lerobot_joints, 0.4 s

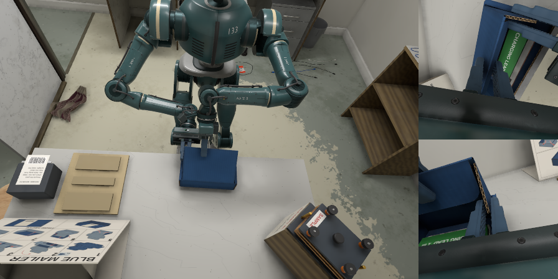R joints 52 32 -94 112 -37 -87 100, 515 -91 889, 100 -4 -5, -4 -100 -3, 10. L joints 87 12 -89 97 54 -89 -5, 517 -23 944, 55 1 -84, -84 1 -55, 16. Torso joints 350. Base. Camera 921 -76 1687, -52 8 -85, 0 99 10
{"right_j1.pos": 52.1, "right_j2.pos": 31.8, "right_j3.pos": -93.8, "right_j4.pos": 112.4, "right_j5.pos": -36.8, "right_j6.pos": -86.7, "right_j7.pos": 100.0, "right_grip.pos": 9, "left_j1.pos": 87.4, "left_j2.pos": 11.6, "left_j3.pos": -88.5, "left_j4.pos": 96.9, "left_j5.pos": 54.4, "left_j6.pos": -89.1, "left_j7.pos": -5.1, "left_grip.pos": 15, "t1.pos": 350.3, "forward.pos": 0.0, "left.pos": 0.0, "turn_left.pos": 0.0}

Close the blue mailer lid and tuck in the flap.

{"right_j1.pos": 49.3, "right_j2.pos": 32.8, "right_j3.pos": -94.9, "right_j4.pos": 118.5, "right_j5.pos": -40.2, "right_j6.pos": -91.2, "right_j7.pos": 97.7, "right_grip.pos": 9, "left_j1.pos": 86.8, "left_j2.pos": 11.8, "left_j3.pos": -88.6, "left_j4.pos": 96.3, "left_j5.pos": 54.2, "left_j6.pos": -88.8, "left_j7.pos": -4.6, "left_grip.pos": 13, "t1.pos": 350.2, "forward.pos": 0.0, "left.pos": 0.0, "turn_left.pos": 0.0}
